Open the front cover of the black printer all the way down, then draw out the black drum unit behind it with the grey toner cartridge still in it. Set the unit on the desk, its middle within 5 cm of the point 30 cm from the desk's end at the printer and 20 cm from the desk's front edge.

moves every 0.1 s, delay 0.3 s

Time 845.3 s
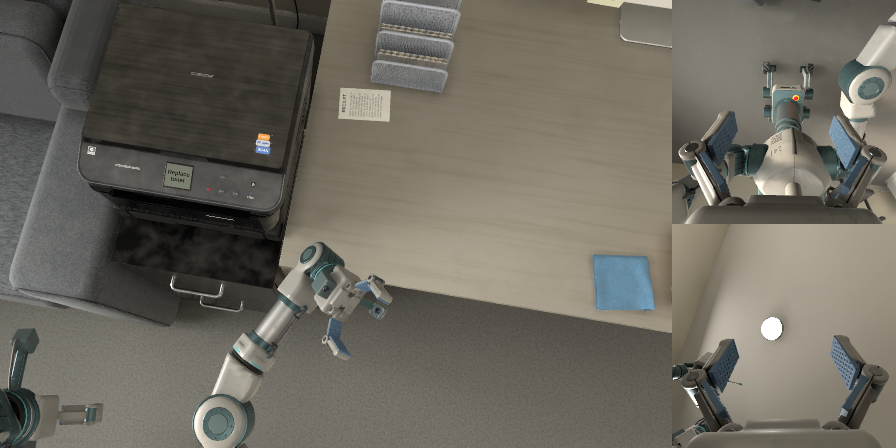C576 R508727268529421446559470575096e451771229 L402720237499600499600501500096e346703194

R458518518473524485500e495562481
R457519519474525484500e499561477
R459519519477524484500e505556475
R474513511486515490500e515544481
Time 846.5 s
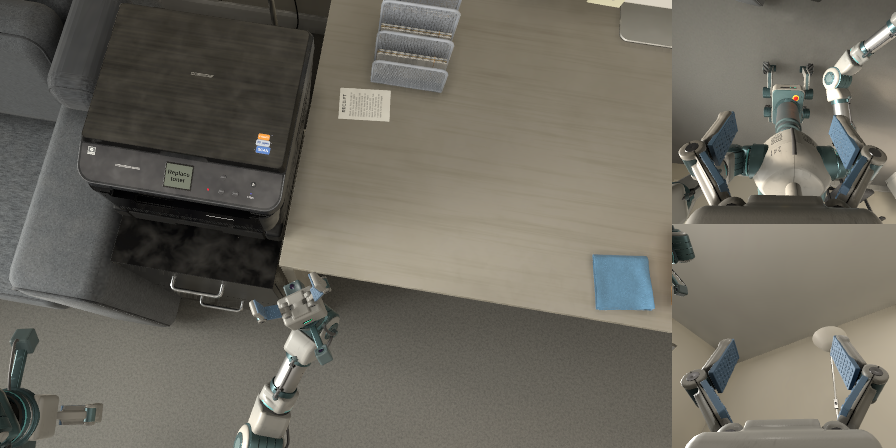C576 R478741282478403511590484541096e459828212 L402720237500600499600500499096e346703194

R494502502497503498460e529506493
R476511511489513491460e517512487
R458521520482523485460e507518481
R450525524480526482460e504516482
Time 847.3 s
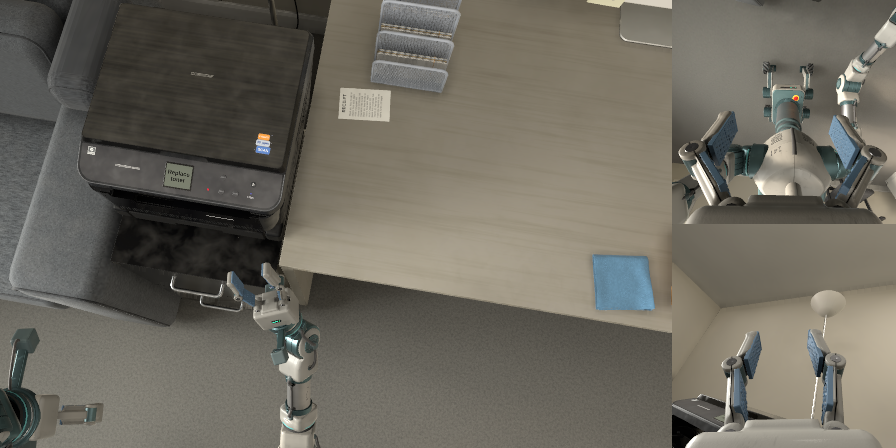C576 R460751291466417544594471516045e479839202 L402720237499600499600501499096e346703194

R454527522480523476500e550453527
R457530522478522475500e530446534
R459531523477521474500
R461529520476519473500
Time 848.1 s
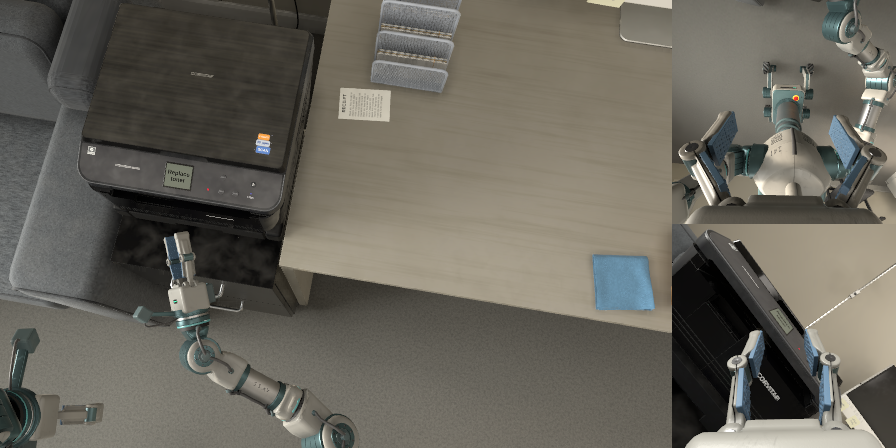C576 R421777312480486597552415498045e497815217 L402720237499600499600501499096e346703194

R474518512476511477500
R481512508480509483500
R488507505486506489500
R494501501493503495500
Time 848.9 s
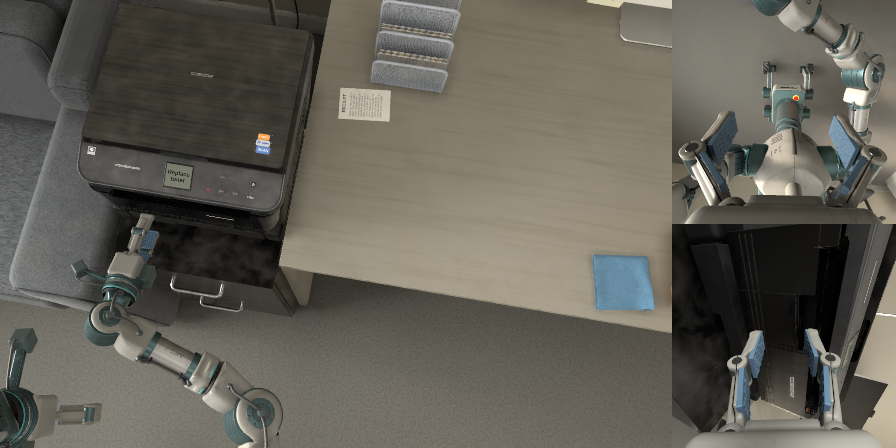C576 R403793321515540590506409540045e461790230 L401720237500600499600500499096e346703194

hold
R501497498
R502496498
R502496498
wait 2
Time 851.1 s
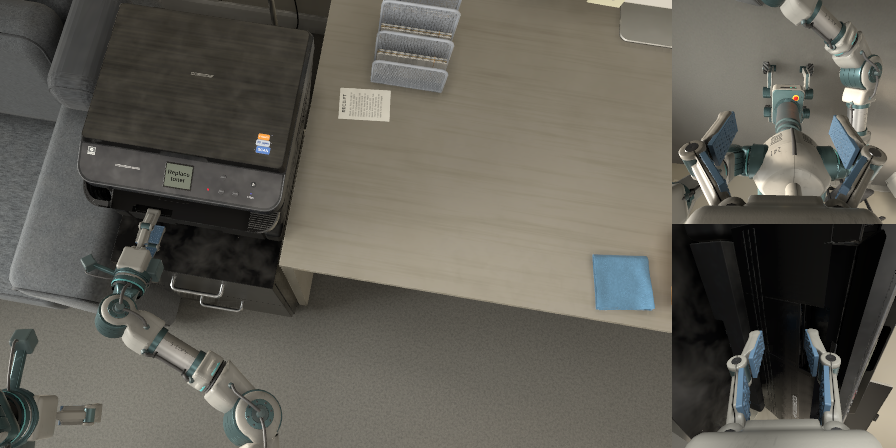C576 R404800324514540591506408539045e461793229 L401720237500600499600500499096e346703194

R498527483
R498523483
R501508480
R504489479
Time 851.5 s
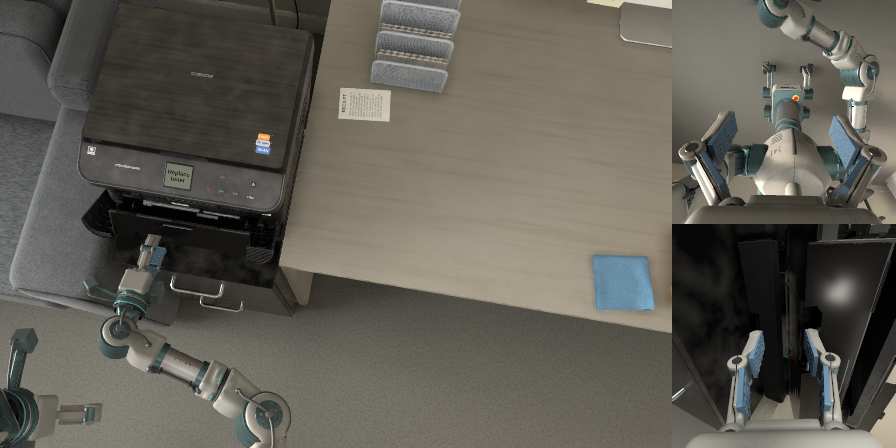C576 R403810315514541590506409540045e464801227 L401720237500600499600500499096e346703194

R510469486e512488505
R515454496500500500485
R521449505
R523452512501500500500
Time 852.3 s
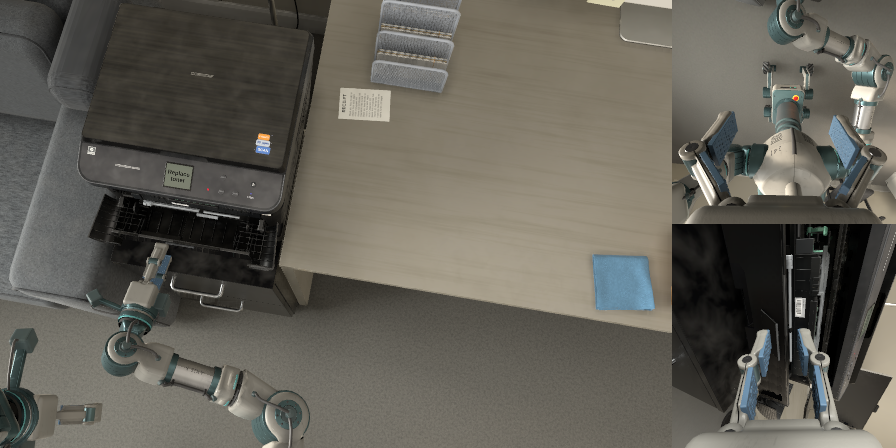C576 R411795309513540591506408539030e474797229 L401720237500600499600500499096e346703194

R507505521
R503504513
R501501506
hold
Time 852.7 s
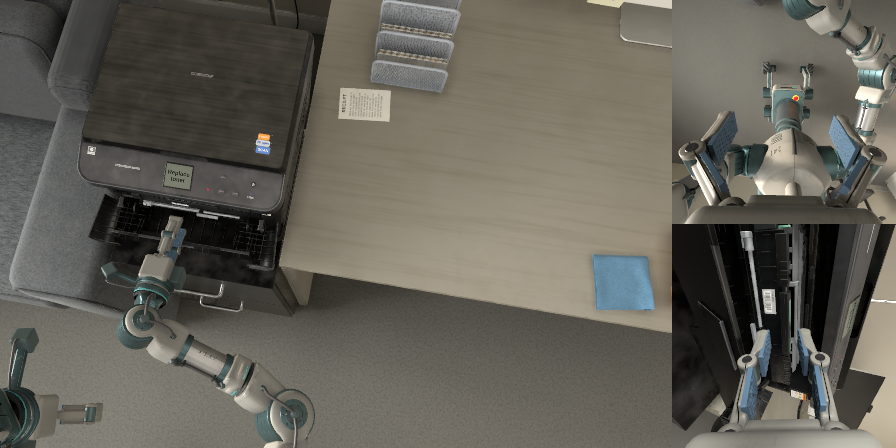C576 R419791322514537592505407536030e475793230 L402720237500600499600500499096e346703194

hold
hold
hold
hold
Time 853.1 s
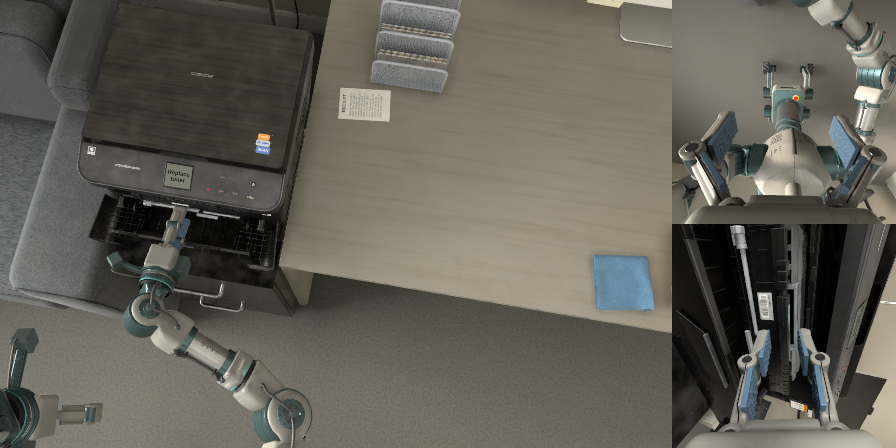C576 R419793326514536592505407536030e474793230 L402720237500600499600500499096e347703194

R500499499
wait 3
R502501508
R503503516
R503504518501501500500
R502504514501500500470
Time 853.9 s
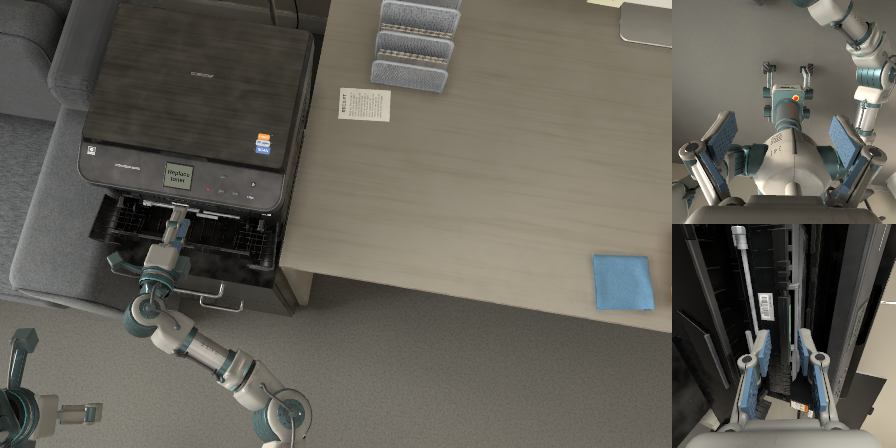C576 R419793326514536592505407536030e474793230 L402720237500600499600500499096e346703194

R502502508
R501500503500500500500
hold
R500498500
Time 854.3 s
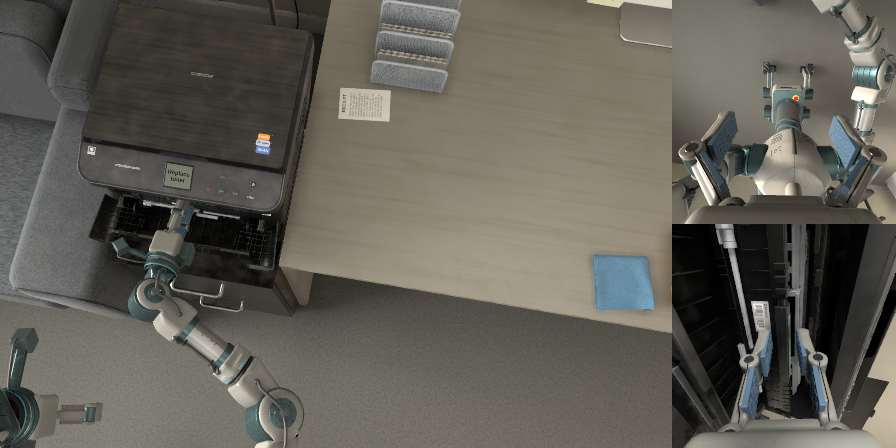C576 R421796334514536592505407535020e470792230 L401720237500600499600500499096e346703194

hold
R500498499
R500498498
R499497495
R498496488e504500499
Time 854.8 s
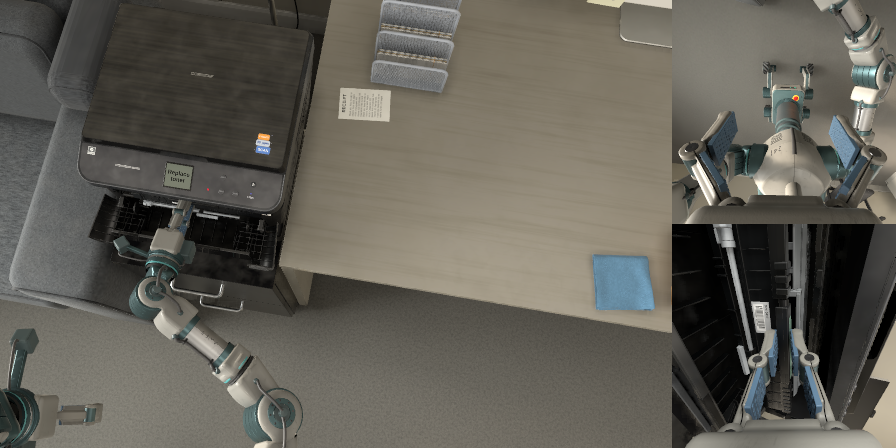C576 R421796334514535592506406535013e470792230 L402720237500600499600500499096e347703194

R497494480500500500500e508502499
R496491474501499499500e510504499
R495489472502499499500
R495486470502500499500
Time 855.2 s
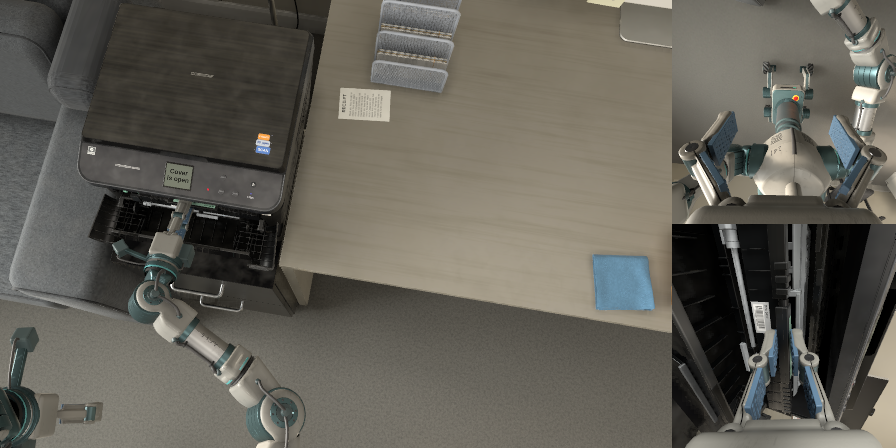C576 R420795331515535593506406534013e471792230 L402720237500600499600500499096e346703194

R495486468503500499500
R494488466503500499500
R494491465502500499500
R494491465502500499500
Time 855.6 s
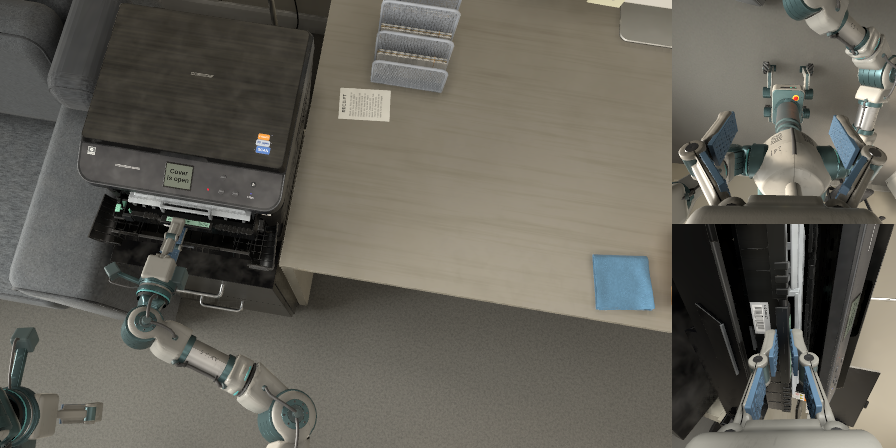C576 R418791320515532594505405531013e476795229 L402720237500600499600500499096e346703194

R494492466
R495493471502499499500e503502499
R496495478503499499500e503501499
R498498487
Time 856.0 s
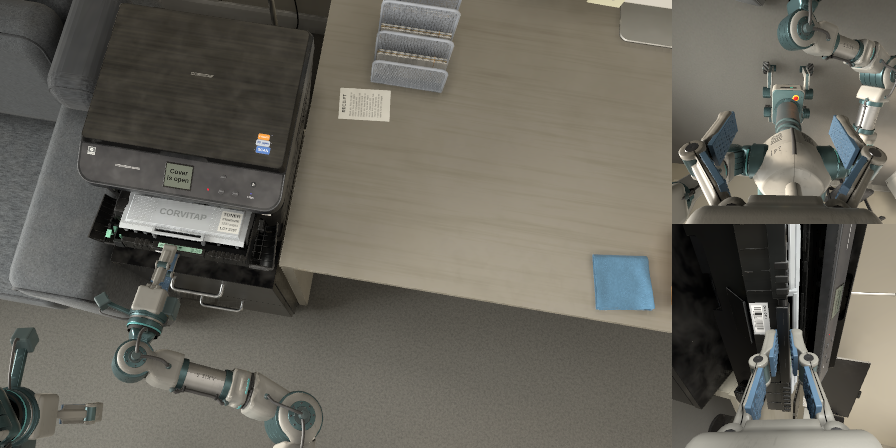C576 R416789305515528595504404528012e479797228 L402720237500600499600500499096e346703194

R498500493501500500540
R499501497500500500540
R500501498500500499540
R501500500500500499540
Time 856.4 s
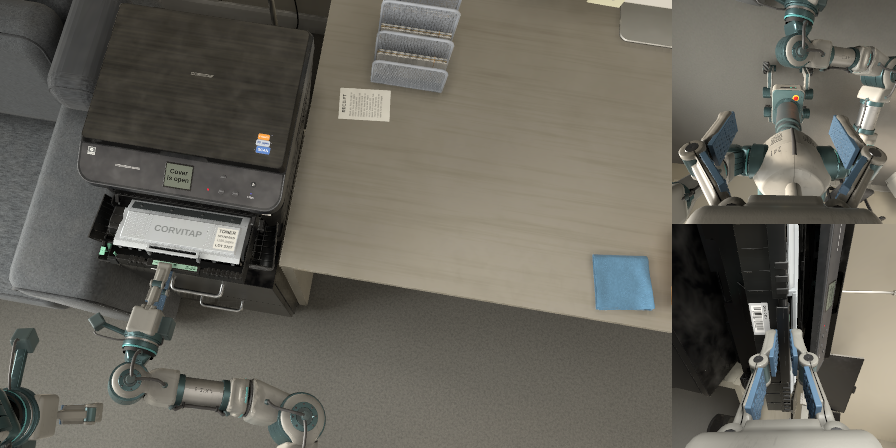C576 R415788298515525596504403525012e481798228 L402720237500600499600500499096e346703194

R500499499500500500525
R500498499
hold
hold
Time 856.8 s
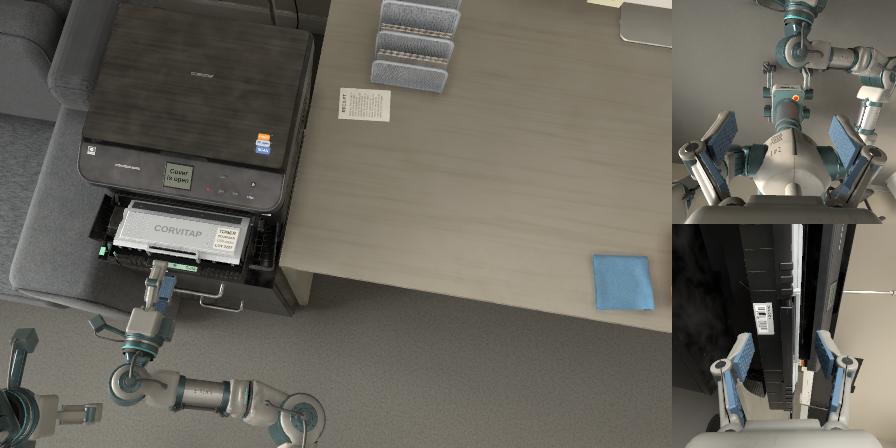C576 R415789297515525596503403524072e481799227 L402720237500600499600500499096e346703194

hold
R501502505502500500500
R502505511504500500500
R504506518504500500500
R504504521
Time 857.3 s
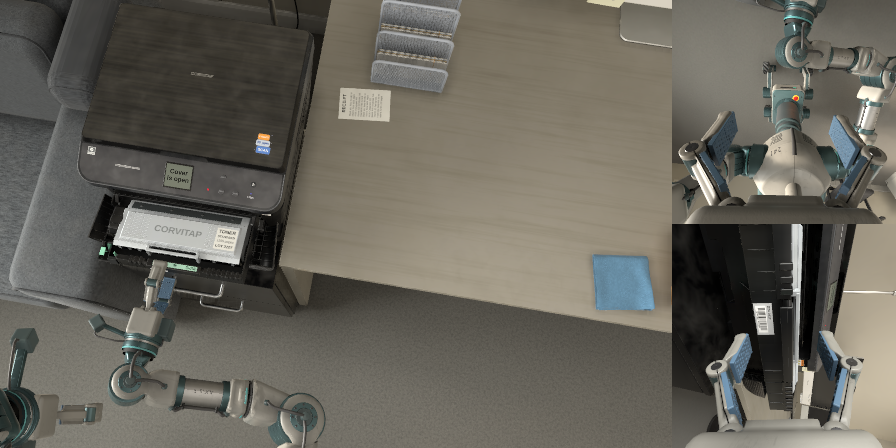C576 R415788297515524596504403524072e480799227 L402720237500600499600500499096e346703194

R504502519
R503501514500499500460
R502500509500499500460
R501499506500500500460
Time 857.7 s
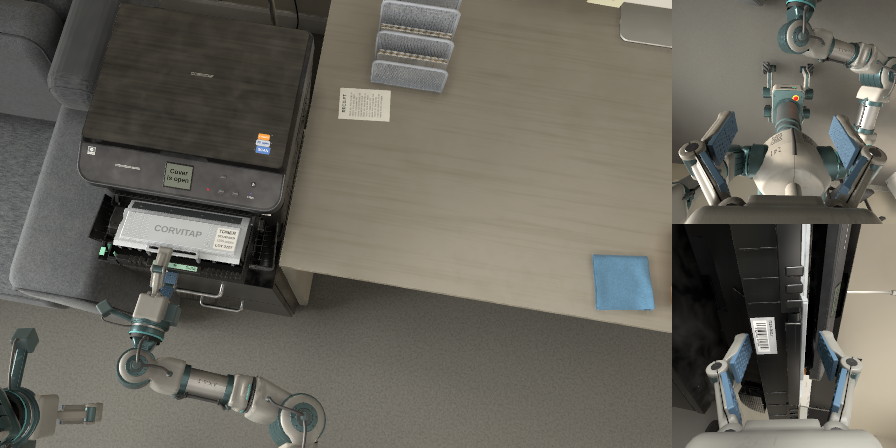C576 R416792306515521597504402520072e481800227 L402720237500600499600500499096e346703194

R500498502501500500460
R500496499501500500460
R500494498501500500460
R500492498502500499460
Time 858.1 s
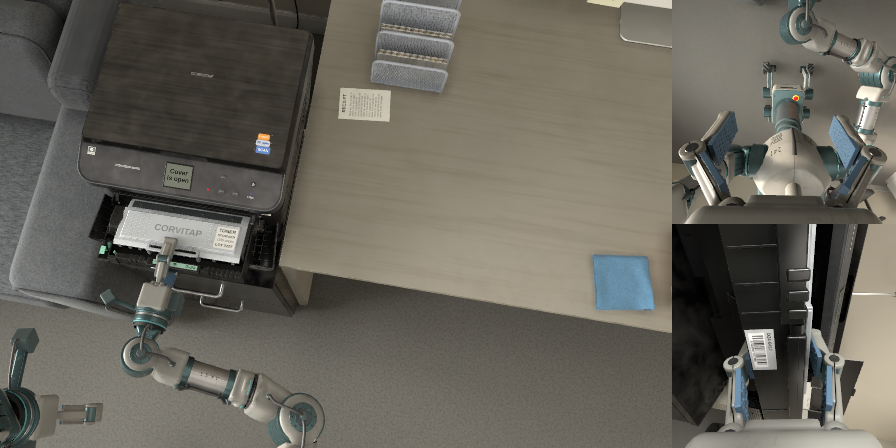C576 R417793310515521597503402520050e480800227 L402720237499600499600501499096e346703194

R500489496503500499500
R499486492506500499500
R498486484508500499500
R497489476509499499500e506503499
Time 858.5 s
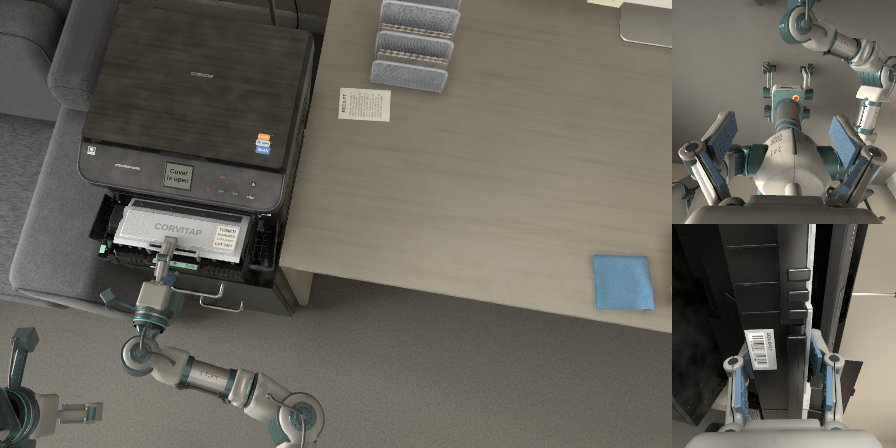C576 R417792310515521597503402521050e480800227 L402720238500600499600500499096e346703194

R495490468510499498500e507504498
R497490464511500498500e506506497
R509491465510500499500e516507495
R524494471508500499500
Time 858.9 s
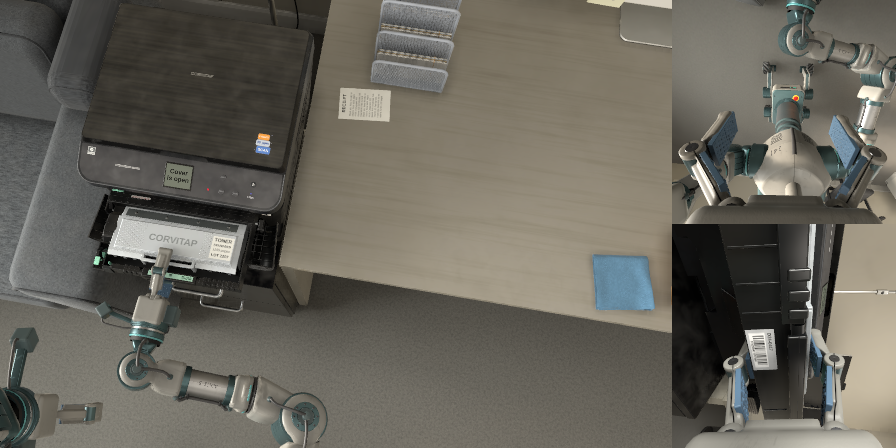C576 R416789303515512598502401512050e482800227 L402720237500600499600500500096e346703194

R541496482506500499500
R552497489
R557496492e552499479
R556496492e551496476
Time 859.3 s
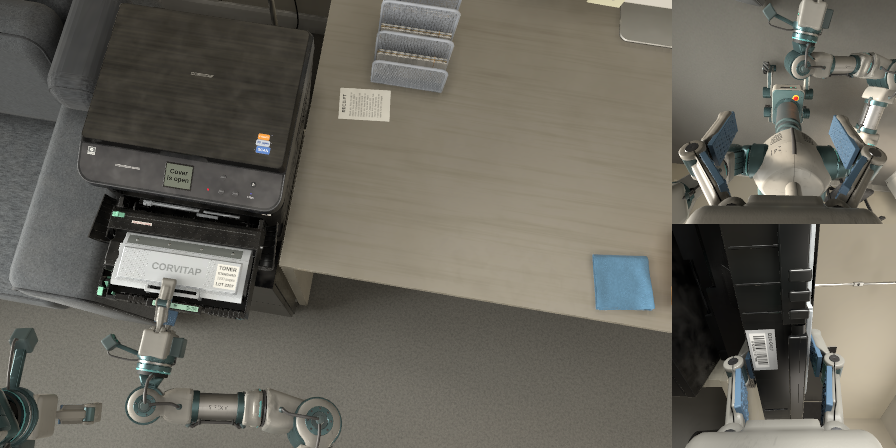C576 R422787289514502599500400502050e489802225 L401720237500600499600500499096e346703194

R555495492504502499500e549496472
R556496492504502499500e548496467
R555496492e546493464
R555496491e544491461
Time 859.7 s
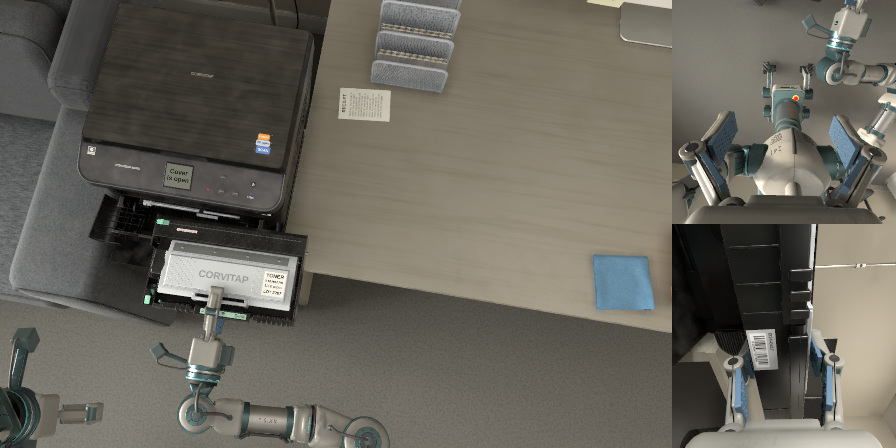C576 R445787286514501599500400501050e511802216 L402720237500600499600500499096e346703194

R554496491503501499500e540489459
R554495492504501499500e536487457
R553495492e532485456
R553496491e528483455
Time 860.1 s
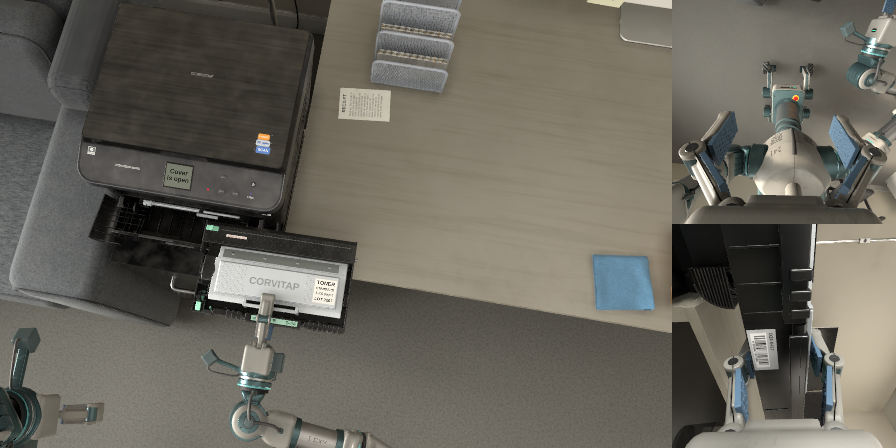C576 R470787283514500599500400500050e532798201 L402720237499600499600501499096e346703194

R553496491503501499500
R553497493
R553502497503502499500
R551506501
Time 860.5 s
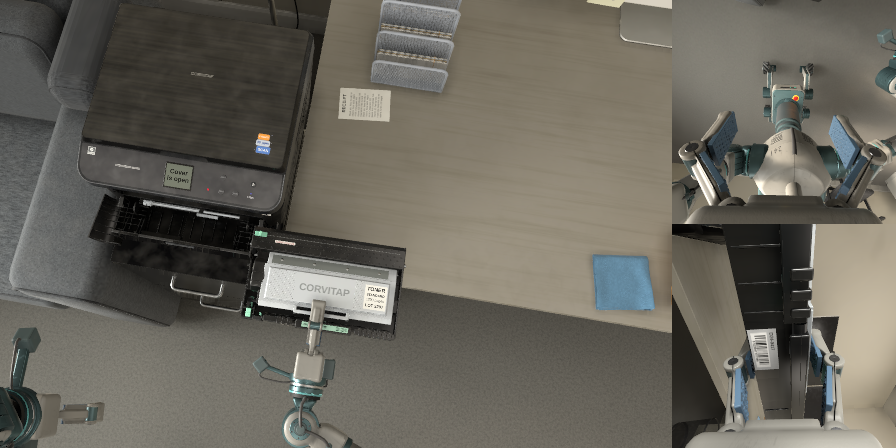C576 R493787281514498599500400498050e548791180 L402720237499600499600501499096e346703194

R547513505503502499500
R543517509
R540520512
R538521513503502499500
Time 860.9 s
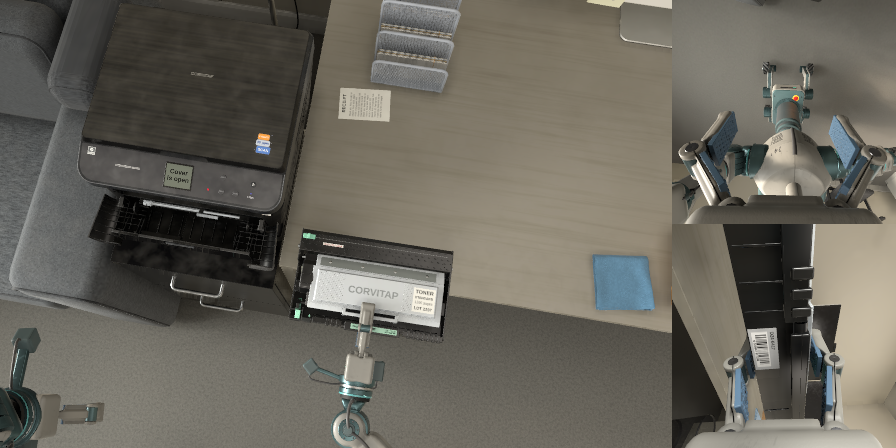C576 R516790281514496599500400496050e555783163 L402720237499600499600501499096e346703194

R534522513
R528522512
R516519509
R505515506
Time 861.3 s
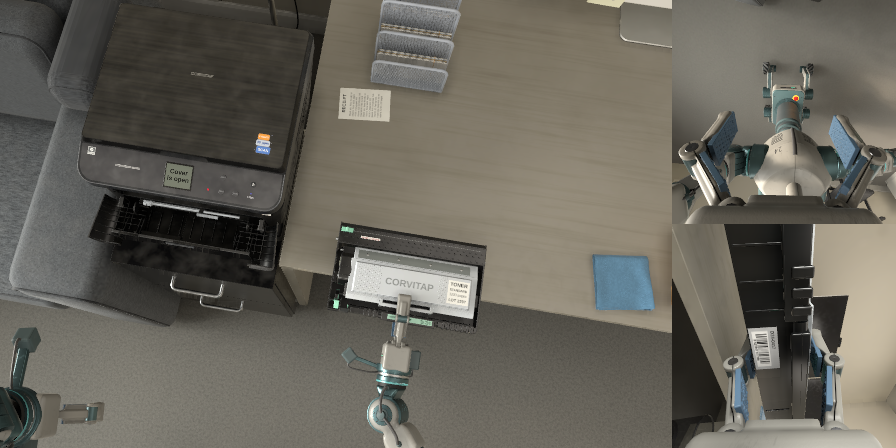C576 R534801287514495599499400495050e555783160 L402720237499600499600501499096e346703194

R498507502e497507510
R497499500
hold
hold
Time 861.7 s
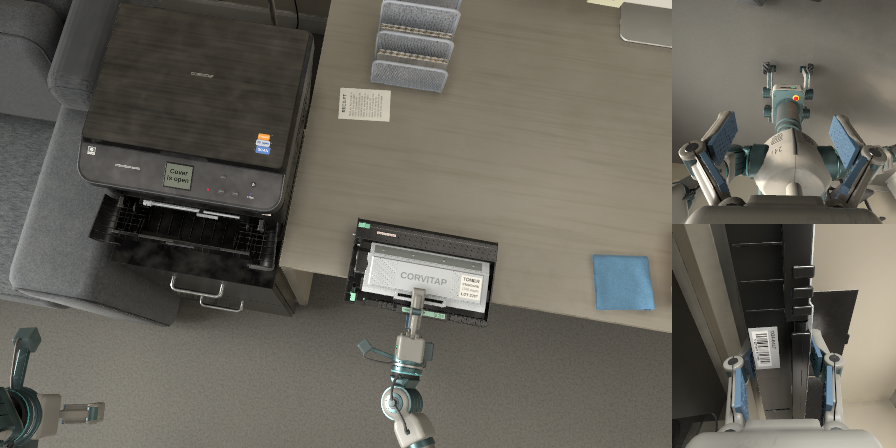C576 R541811291515495599499400495050e554788163 L402720237499600499600501499096e346703194

hold
hold
hold
hold
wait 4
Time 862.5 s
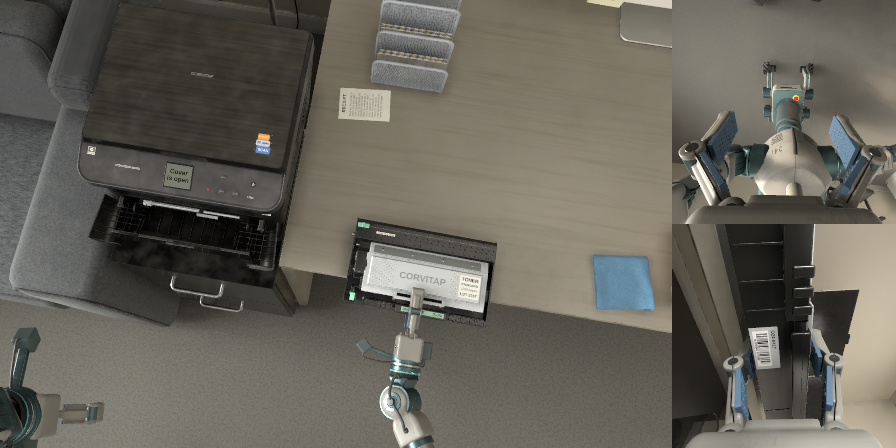C576 R540811291516495599499400495050e554788164 L402720237499600499600501499096e346703194

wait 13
R499499498
R499503497
R498505497
R498504497
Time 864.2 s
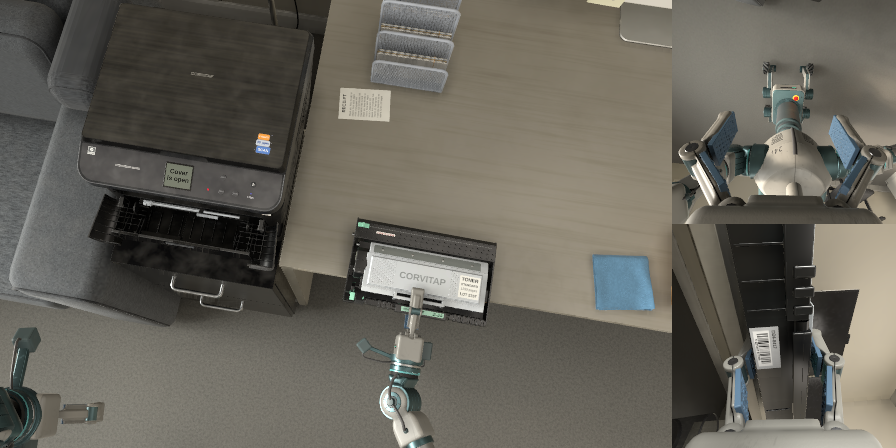C576 R540811291516495599499400495050e554788164 L402720237499600499600501499096e346703194

R498502497
R499500498502500499522
R499498499
R499498499
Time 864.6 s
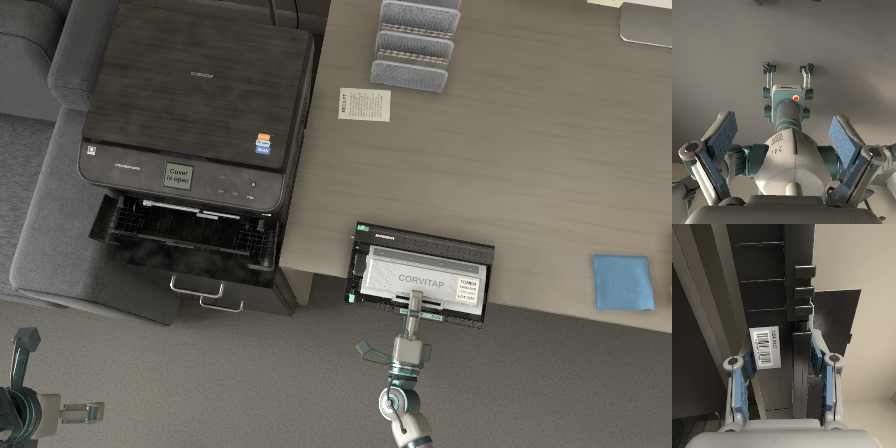C576 R540816290516495599499400495050e554789164 L402720237499600499600501499096e346703194

R498500499501500500500
hold
hold
R499499497
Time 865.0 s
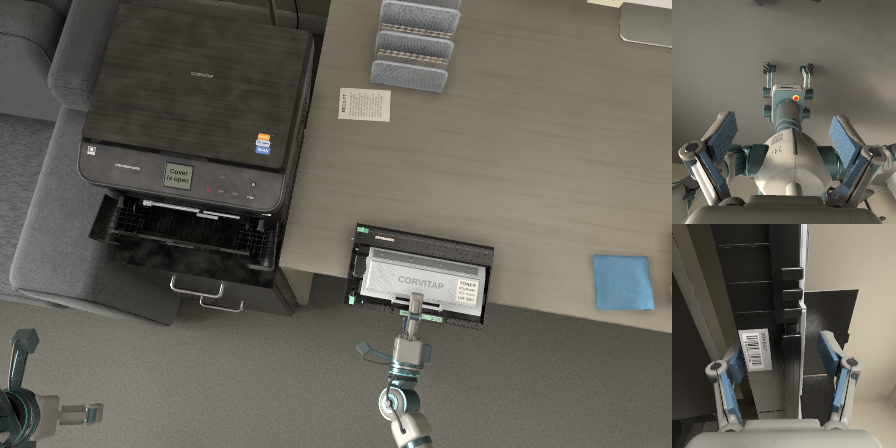C576 R540816290516493599499400494072e553789164 L402720237499600499600501499096e346703194

R497498488499500500500
R495498477498500500500
R494496466497500501500
R494494463494500501500
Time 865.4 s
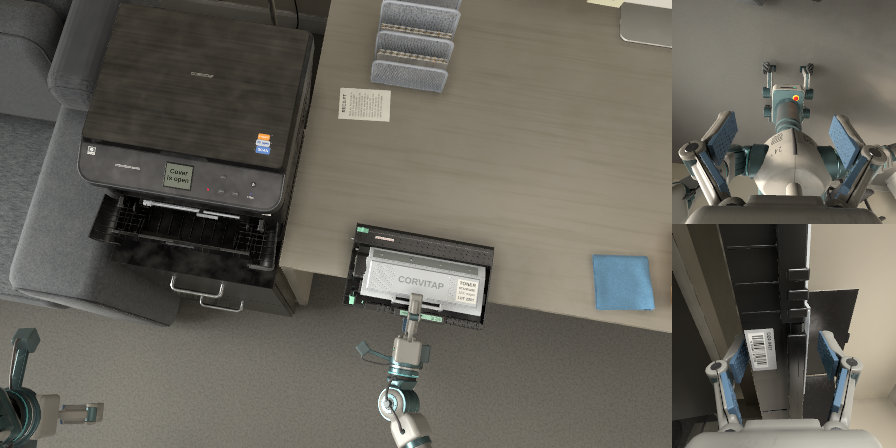C576 R540816289516493599499400494072e553790164 L402720237499600499600501499096e346703194

R496487476489500502500
R499481494485500502500
R500480507486500502500
R500485513489499502500
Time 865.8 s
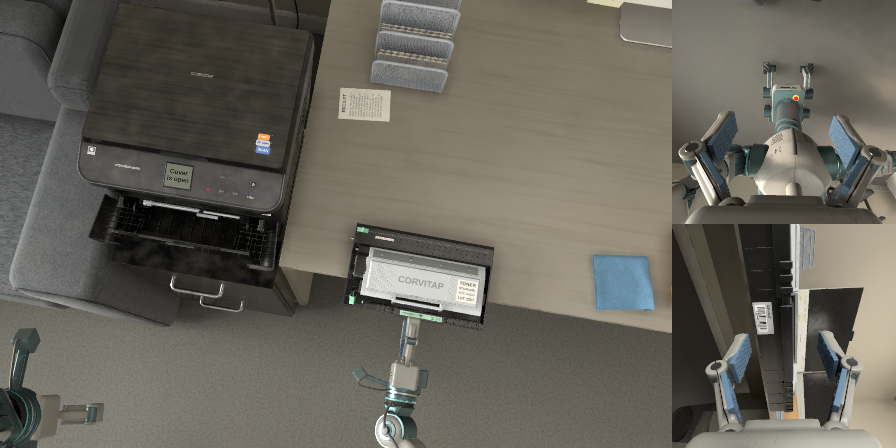C576 R538815276516502599500400502072e556782155 L402720237499600499600501499096e346703194

R501491518494499501500
R503495524
R505497531
R506497537
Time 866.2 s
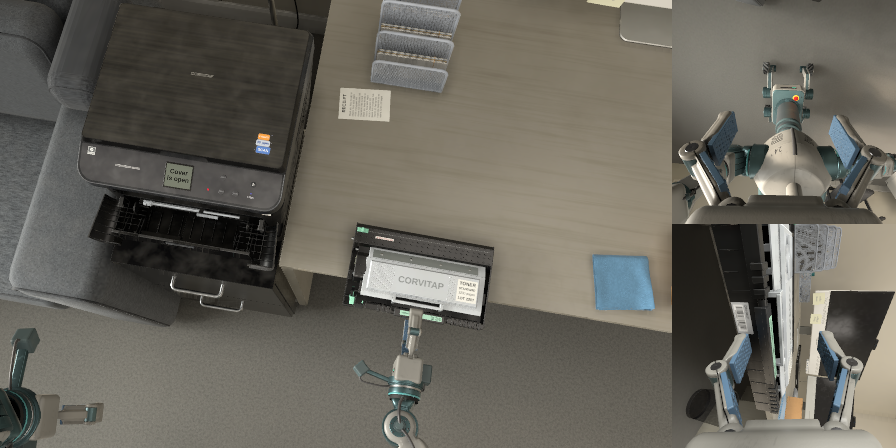C576 R538809280515520597503402520072e556777153 L402720237499600499600501499096e346703194

R506498539
R506497540
R506497539e487511538
R506497539
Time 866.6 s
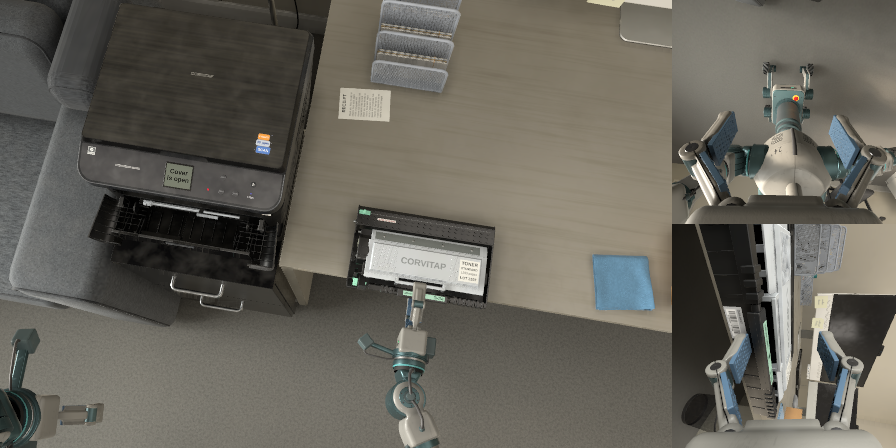C576 R541808294515521597503402521073e555784163 L402720237499600499600501499096e346703194

R506497539
R506498537
R505497531
R503497524500501500500
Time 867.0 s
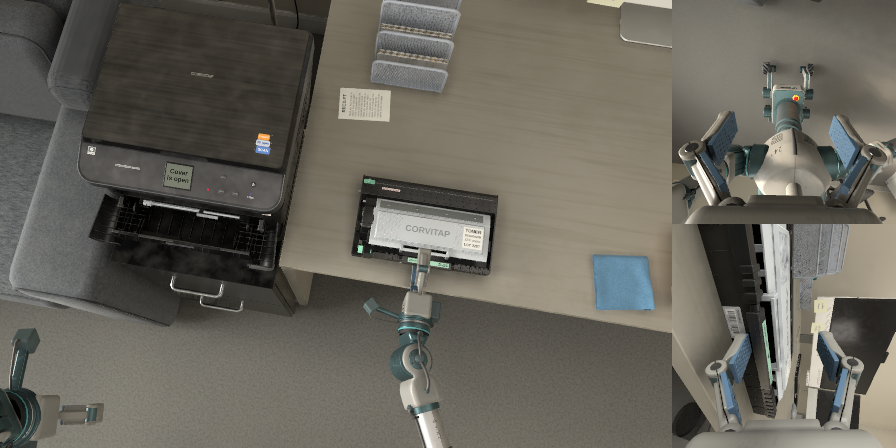C576 R543808312515521597503402521072e549789178 L402720237499600499600501499096e346703194

R501498513
R500498503
hold
hold
